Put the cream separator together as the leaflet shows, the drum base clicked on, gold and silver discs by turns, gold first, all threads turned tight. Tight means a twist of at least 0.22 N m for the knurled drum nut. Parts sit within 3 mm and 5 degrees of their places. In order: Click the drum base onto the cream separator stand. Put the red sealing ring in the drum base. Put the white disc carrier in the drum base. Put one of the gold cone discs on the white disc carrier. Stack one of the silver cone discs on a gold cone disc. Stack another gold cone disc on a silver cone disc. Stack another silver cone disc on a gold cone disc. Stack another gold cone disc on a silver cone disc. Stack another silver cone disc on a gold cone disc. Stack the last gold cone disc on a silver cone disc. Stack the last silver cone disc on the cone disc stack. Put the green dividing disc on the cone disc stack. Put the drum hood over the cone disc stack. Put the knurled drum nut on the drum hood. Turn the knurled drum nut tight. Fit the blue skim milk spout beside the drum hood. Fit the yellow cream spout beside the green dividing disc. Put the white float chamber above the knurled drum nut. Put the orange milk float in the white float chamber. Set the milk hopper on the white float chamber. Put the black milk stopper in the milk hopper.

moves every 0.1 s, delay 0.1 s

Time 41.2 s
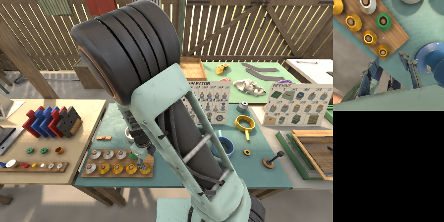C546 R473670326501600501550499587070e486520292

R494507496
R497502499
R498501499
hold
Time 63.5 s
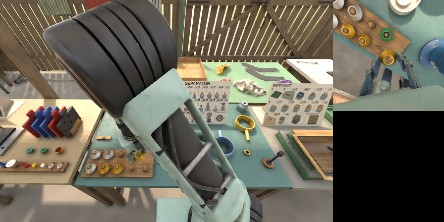C546 R465658332499600501567500574056e486517286

R545470522
R546469523
R546469523
R547470524
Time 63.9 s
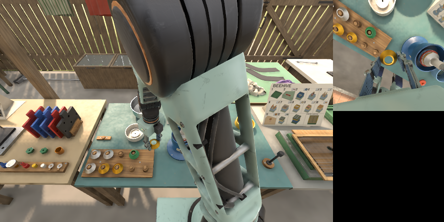C546 R485645341499600501567500574056e500510285

R547471524
R547475524
R547481524
R542490522e505502509
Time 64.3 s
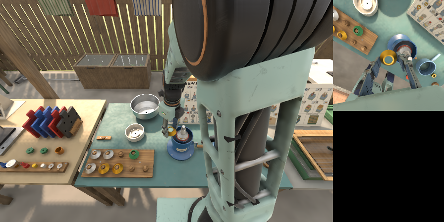C546 R506633351499600501567500574056e512506284

R534498518
R523502512
R513502507
R506501503
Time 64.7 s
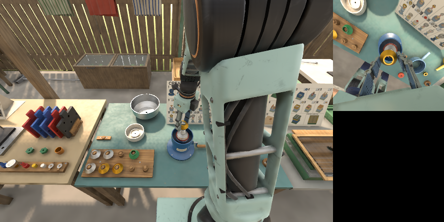C546 R519632357499600500567500574056e514507288

R502500501
hold
R500501500
hold
R500500500
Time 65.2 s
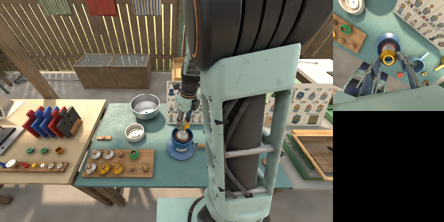C546 R520632358500600501567499574056e514507289

hold
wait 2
R500512500
R500524500
R500529501
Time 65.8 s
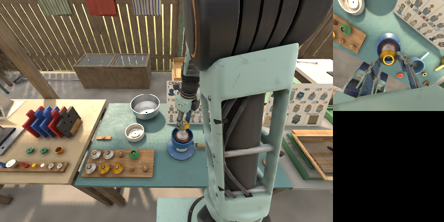C546 R520634358500600501567499574056e513508291

R501527501
R500524500
R500521500
R500517500
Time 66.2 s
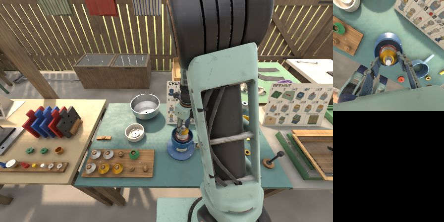C546 R520645358500600501567500574056e510512298

R500512500
R500508499
R500504500
R500502500
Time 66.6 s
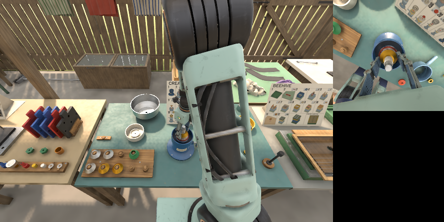C546 R521651358500600501567499574056e509514302

hold
hold
R500500500
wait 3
R500500500500500500514
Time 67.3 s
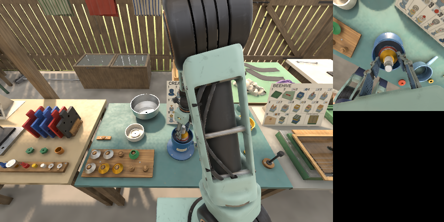C546 R521652358500600501567499574056e509514302

hold
hold
hold
hold
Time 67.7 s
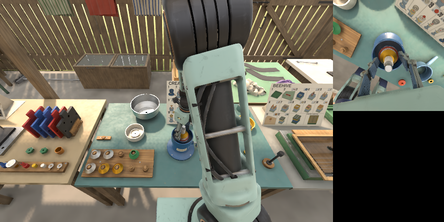C546 R521652358500600501567499574070e509514302

hold
R500496500
R499486500
R497474500
R493462499
R485457498
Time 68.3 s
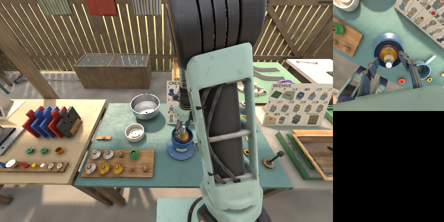C546 R520646358500600501567499574070e511511298

R471461496
R457476495
R447501493
R442520492e470510505
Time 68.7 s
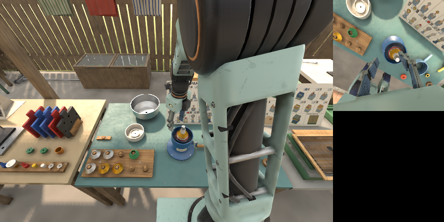C546 R508630357500600501567499574070e512506287

R441528492500501500500
R443528492
R443528492
R442528492
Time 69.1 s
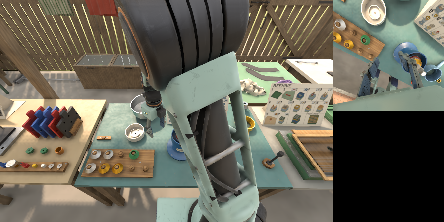C546 R483640354501600501568499573070e499512289

R442528492
R442528492500500501500
R442528492e463527502
R443528492
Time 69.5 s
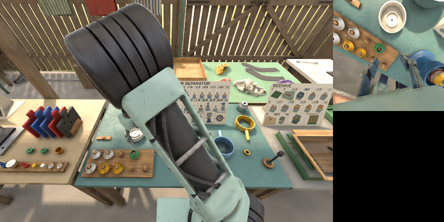C546 R458652350501600501568499573070e483521292

R442528492
R442528493
R446526494501501501500
R452524493
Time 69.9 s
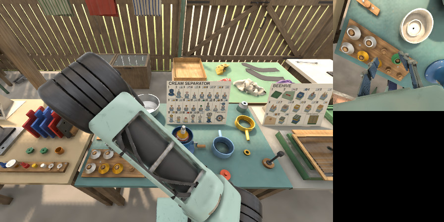C546 R433664347501600501568499573070e468535292

R461519495
R472514497
R484507499
R492503500
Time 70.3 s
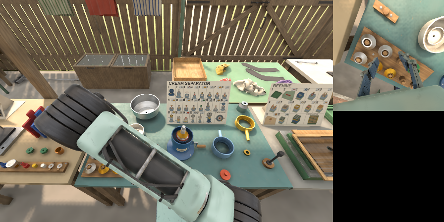C546 R416673345501600501569499572070e459547292

R497501500500500501500
hold
hold
R499500500
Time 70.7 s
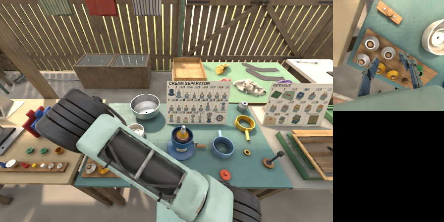C546 R414674345500600501569499572070e458549292

hold
R500500500
Re499500497
hold
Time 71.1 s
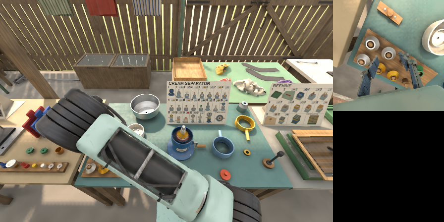C546 R413674345500600501569499573070e458549292

hold
R500510501
R500520501
R500521501
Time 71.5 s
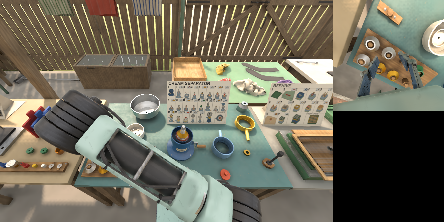C546 R413675345500600501569499573070e457550292

R501517500
R500511500
R499507500
hold
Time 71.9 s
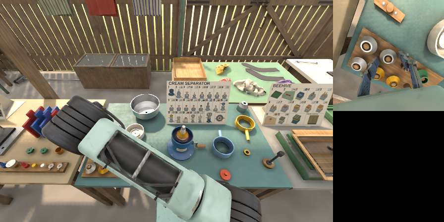C546 R413683345500600501569499573070e456555294

hold
hold
R501500500500500500481
hold
R500500500
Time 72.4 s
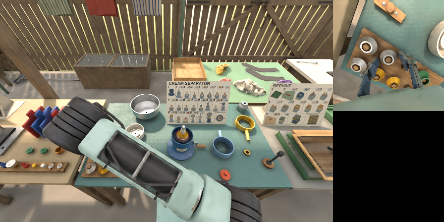C546 R413683345500600501569499573070e456555294

hold
hold
hold
R500495500
R500485500
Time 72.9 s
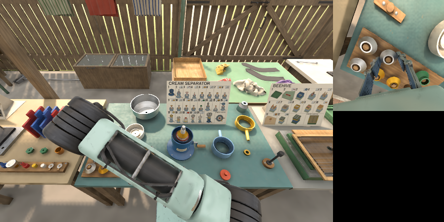C546 R413683345500600501569499573056e456555294

R503473500
R509463501
R521459503e517467492
R537463504e522464494
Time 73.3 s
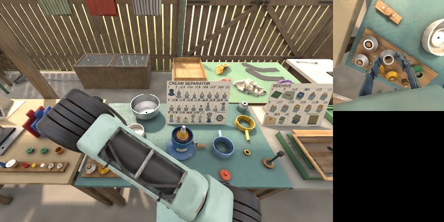C546 R415673345499600501569499573056e459547292

R549469506e527464498
R555475508e530467501
R557478508e530470502
R556479508e530473502
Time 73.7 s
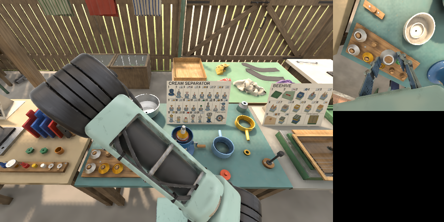C546 R434659347499600502569500573056e471531291

R556479508e531475501
R556479507e531478500
R557479508e531479498
R556479508e530481498
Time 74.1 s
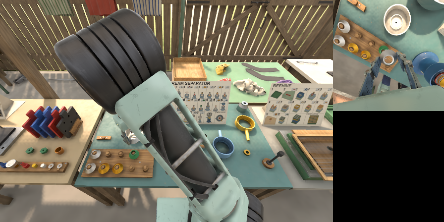C546 R459650350499600502569500572056e485519291

R555479508e530483497
R556478508e531485496
R556479508e529487496
R556480508e527489496
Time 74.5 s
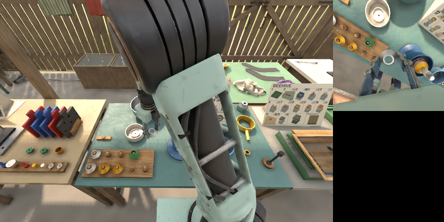C546 R483640353499600501569500573056e499511289

R555482507e524491497
R554486507
R548491507
R538497505
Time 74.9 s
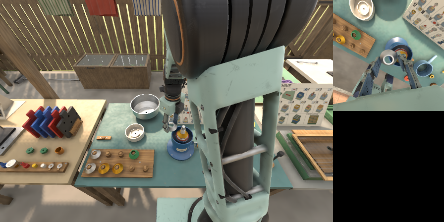C546 R507632356499600501569499572056e511507288

R526500504
R514501502
R506501501
R503500501
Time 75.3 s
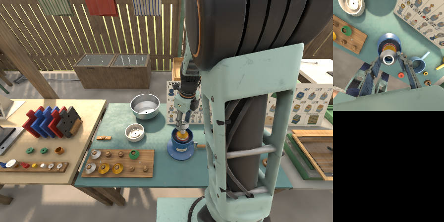C546 R520632358500600501569499572056e514507289

hold
hold
hold
hold
R501512500
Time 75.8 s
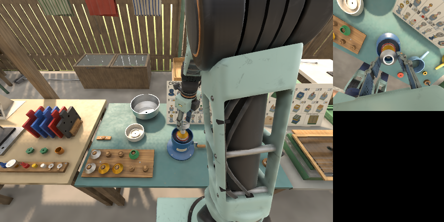C546 R520632358500600501569499572056e514507289

R501523500
R500527501
R500525501
R500523500
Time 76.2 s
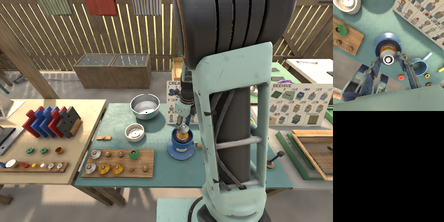C546 R521641358500600501569499572056e512509294

R500520499
R500516500
R500511500
R500507500e496504505
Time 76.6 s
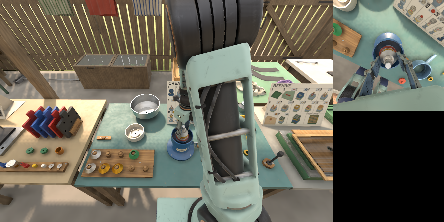C546 R521649358500600501569499572056e510513300

R500505500e496503503
hold
hold
R500500500
hold
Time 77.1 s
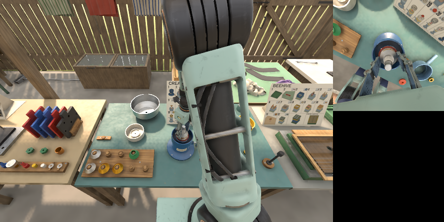C546 R521651358500600501569499572056e509514302

hold
hold
R500500500500500500514
hold
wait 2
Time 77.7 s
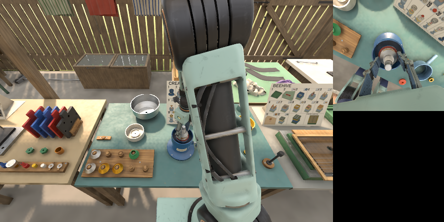C546 R521651358500600501569499572065e509514302

hold
hold
R500496500
R499487500
R497477500
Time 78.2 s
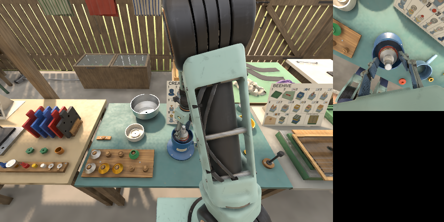C546 R521649358500600501569499572070e509513301

R494466498
R488459495
R477460490
R466473486499499500500
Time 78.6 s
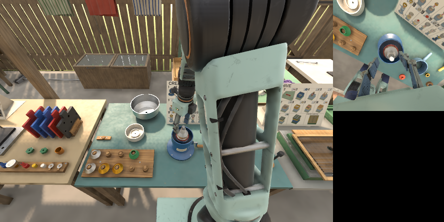C546 R516634357500600502569499572070e512508291

R457497483
R452518482
R451527481500499500500
R452529480e472509503
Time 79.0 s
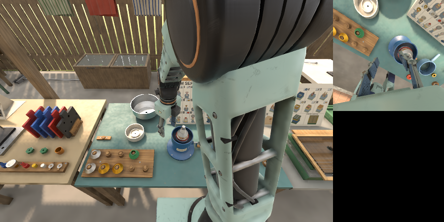C546 R498634350500600501568499573070e511506284

R453528481
R453528481500499501500
R452529481
R452529481
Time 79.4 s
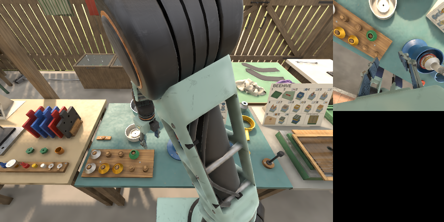C546 R477647341500600501567499574070e498511285

R451529481500499501500
R452528481
R453528482500499501500e466522497
R454528482
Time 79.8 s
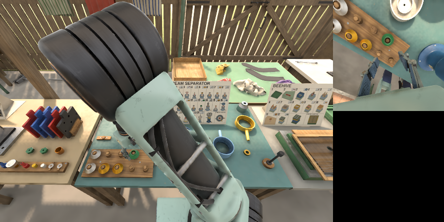C546 R456659334500600501567499575070e484519286

R455527482500499501500
R460523485500499501500
R468518488
R477514491
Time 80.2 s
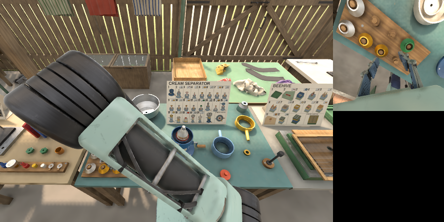C546 R437671327500600501566499576070e470529284

R487508495
R494503498
R497501499
hold
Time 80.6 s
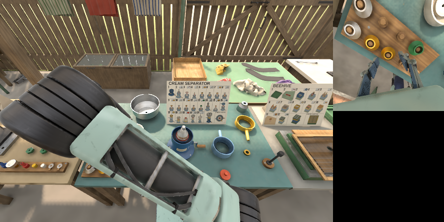C546 R432674325500600501566500576070e466533283

hold
hold
hold
R500510500
R500520500
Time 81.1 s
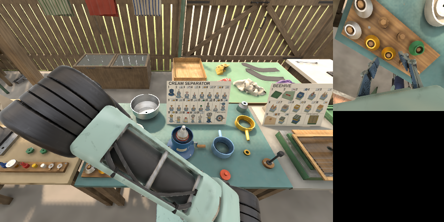C546 R432674325499600501565500576070e466533283

R500521501
R500516500
R500511499
R500507500
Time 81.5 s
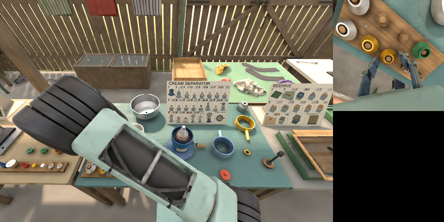C546 R432682324500600501565500576070e463539286

R500503501
hold
hold
hold
R500500500500500500481
